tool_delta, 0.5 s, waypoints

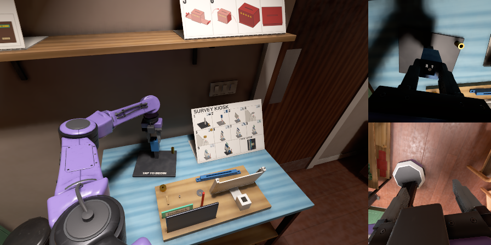R 481 363 -192, 0 100 0, 66 0 -76, 94. L -153 607 659, 0 100 0, 100 0 -2, 39. Base. Head 49 37. Camera 755, 0 60 80, 100 0 0

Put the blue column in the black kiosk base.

R499500500 L500500564500500500490 B500500500 E497500
